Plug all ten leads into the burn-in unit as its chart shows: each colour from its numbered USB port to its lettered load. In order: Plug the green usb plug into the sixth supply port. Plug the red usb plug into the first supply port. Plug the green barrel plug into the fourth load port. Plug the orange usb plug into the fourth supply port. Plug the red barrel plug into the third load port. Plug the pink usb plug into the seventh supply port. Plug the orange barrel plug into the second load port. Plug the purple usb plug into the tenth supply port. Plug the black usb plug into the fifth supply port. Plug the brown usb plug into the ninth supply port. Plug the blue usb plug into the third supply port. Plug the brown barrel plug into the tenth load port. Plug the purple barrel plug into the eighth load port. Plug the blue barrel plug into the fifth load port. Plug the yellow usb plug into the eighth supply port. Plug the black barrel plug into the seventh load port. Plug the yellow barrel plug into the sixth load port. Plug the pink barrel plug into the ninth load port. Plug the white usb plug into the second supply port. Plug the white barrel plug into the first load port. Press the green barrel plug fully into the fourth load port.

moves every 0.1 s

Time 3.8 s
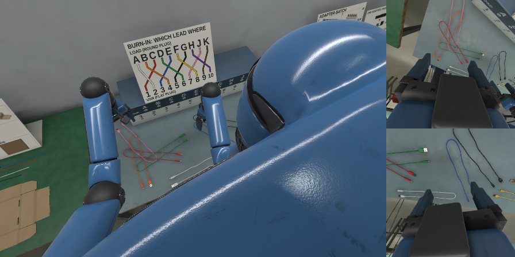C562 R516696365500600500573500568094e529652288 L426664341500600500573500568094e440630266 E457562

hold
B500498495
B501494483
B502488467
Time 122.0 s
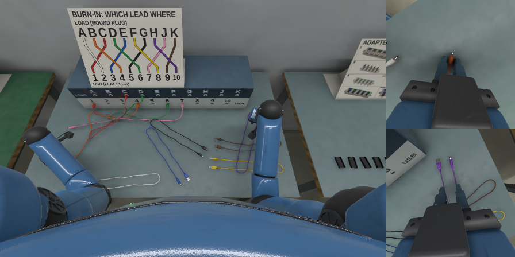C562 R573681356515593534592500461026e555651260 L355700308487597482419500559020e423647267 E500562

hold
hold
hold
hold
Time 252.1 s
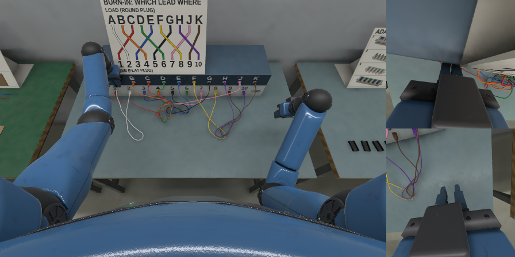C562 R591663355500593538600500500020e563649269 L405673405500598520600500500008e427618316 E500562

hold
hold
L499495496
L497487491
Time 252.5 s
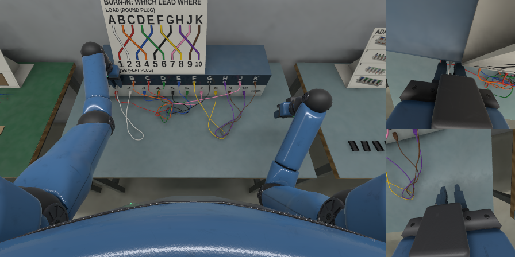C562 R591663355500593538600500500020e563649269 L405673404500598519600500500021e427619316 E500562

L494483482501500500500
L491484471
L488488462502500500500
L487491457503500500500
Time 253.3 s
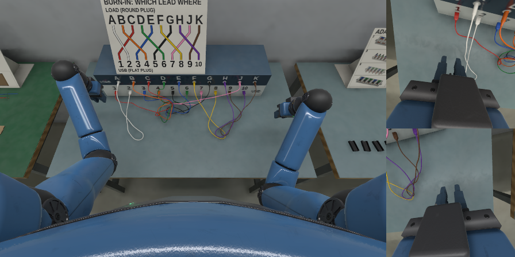C562 R591663355500593538600500500020e563649269 L396663375499596526600501500021e427639290 E500562

L490500455503500500500
L491500458503500500500
L492500463502500500500
L494500467501500500500
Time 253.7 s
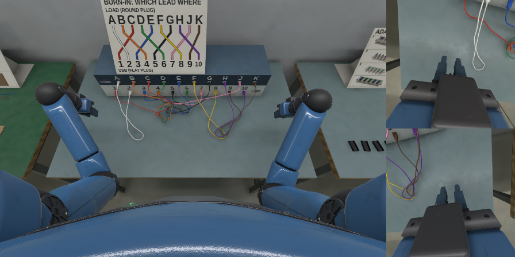C562 R591663355500593538600500500020e563649270 L392663356499595531600501501021e429646276 E500562

L497500473
L498501479500500500500
L499501486
hold
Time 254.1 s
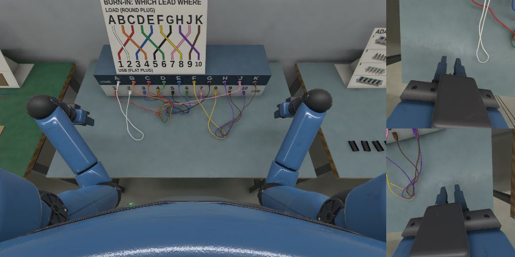C562 R591663355500593538600500500020e563649269 L391663345499595532600501500021e431648269 E500562

hold
L502500502500500500496
L509499507
L519498514
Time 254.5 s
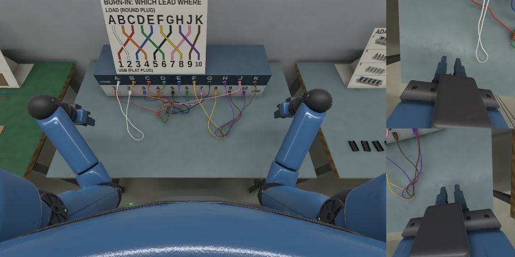C562 R591663355500593538600500500020e563649269 L391663345499595532600501500021e431648269 E500562

L528497521499500500500
L535497526498500500500
L539497530
L541498532499500499500
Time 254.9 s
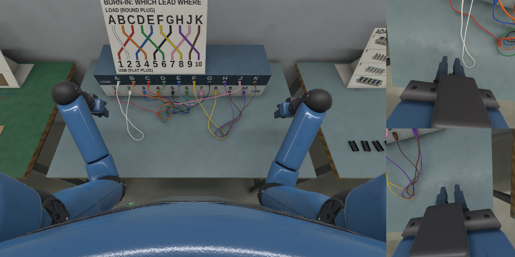C562 R591663355500593538600500500020e563649269 L407662356498595530600502500017e434647275 E500562

L541499532498500499500
L541498532
L541499532499500499500
L541500533498500499500
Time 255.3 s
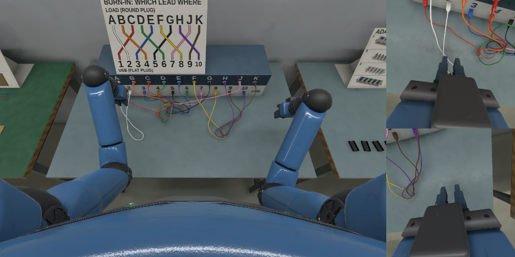C562 R591663355500593538600500500020e563649269 L425662371499596528600501501017e439643286 E500562

L541501533498500500500
L541502533499500500500
L540504533499500499500
L540505533499500499500
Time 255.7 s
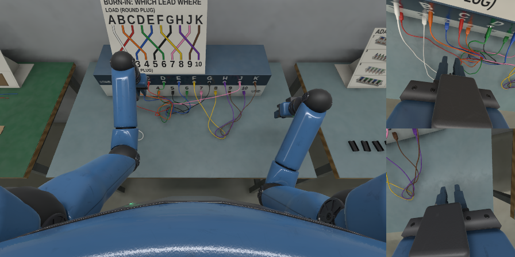C562 R591663355500593538600500500020e563649269 L441663384499597525600501501017e445637297 E500562

L538507532499500500500
L534509531499501500500
L528512527499501499500
L522514523
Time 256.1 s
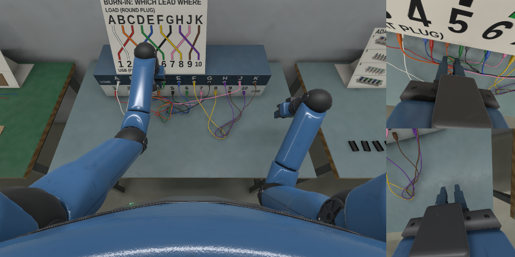C562 R591663355500593538600500500020e563649269 L458667399500598522600500500017e451628309 E500562

L514516517
L506515511
L502509505
hold
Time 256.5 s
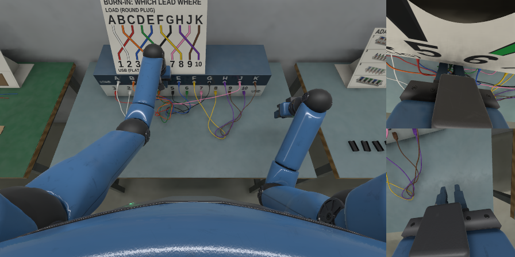C562 R591663355500593538600500500020e563649269 L462673404500598522600500500017e453624313 E500562

hold
hold
hold
hold
L500500500500499501500
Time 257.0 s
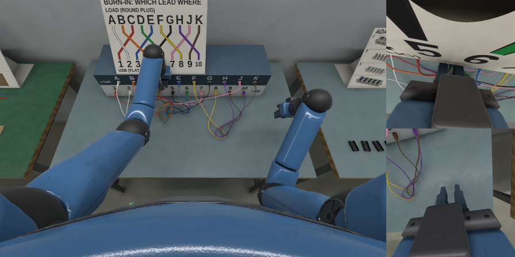C562 R591663355500593538600500500020e563649269 L462673405500597522600500500017e453624312 E500562

L500499500500499501483
L500499500
hold
hold
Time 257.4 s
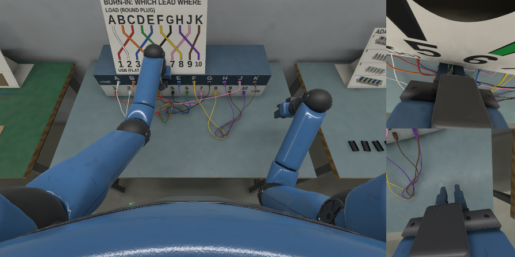C562 R591663355500593538600500500020e563649269 L462673405499597522600501501011e453624313 E500562

hold
hold
L500500501
L500500503
L500500505
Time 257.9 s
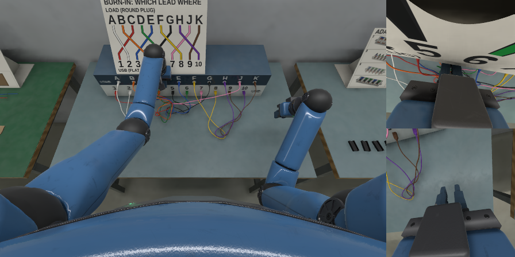C562 R591663355500593538600500500020e563649270 L462673405499598522600501501009e453624313 E500562

L500500507
L500500508
L500500508
hold
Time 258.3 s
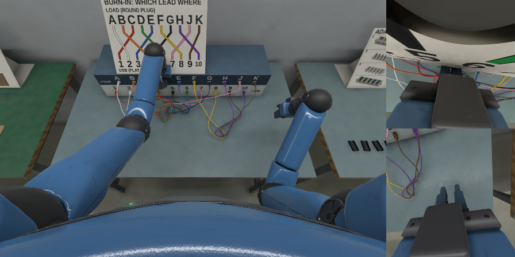C562 R591663355500593538600500500020e563649270 L463673406499598521600501501009e454622315 E500562

L500500504
L500500503
hold
L500500503
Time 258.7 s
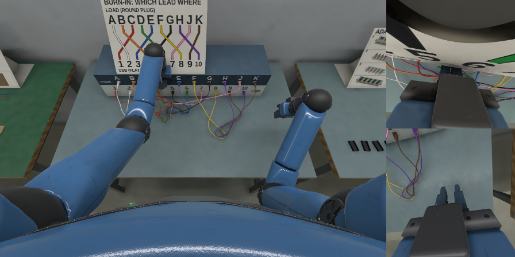C562 R591663355500593538600500500020e563649270 L463673406499598522600501501009e454623314 E500562

hold
hold
L500500501500500500500
hold
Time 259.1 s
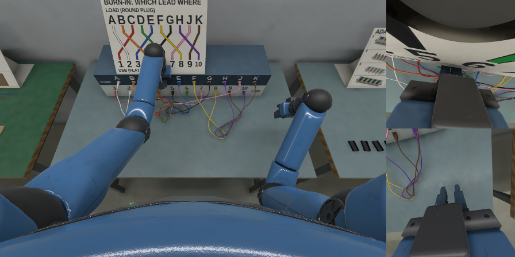C562 R591663355500593538600500500020e563649270 L462673406499598521600501501009e454623314 E500562

hold
hold
L500500500
hold
hold
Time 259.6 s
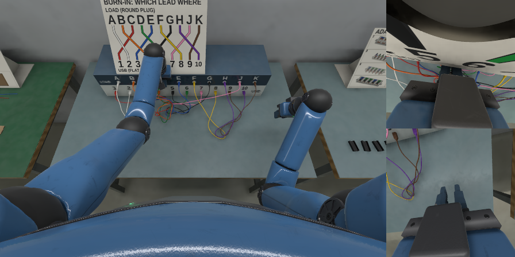C562 R591663355500593538600500500020e563649269 L462673406499598522600501501009e454623314 E500562

hold
L500500500500500500514
L500500500500500500512
hold
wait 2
